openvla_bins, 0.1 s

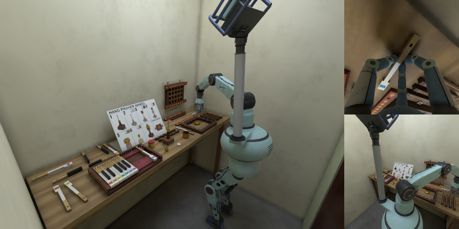R 298 -41 1831, 0 93 36, 78 22 -59, 14, tips 0 -18 147, 14 8 146, -8 6 147. Base. Camera 649, 1 -93 -37

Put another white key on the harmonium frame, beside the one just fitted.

128 128 128 128 128 128 0 128 136 123 118 123 120 137 123 120 128 128 128
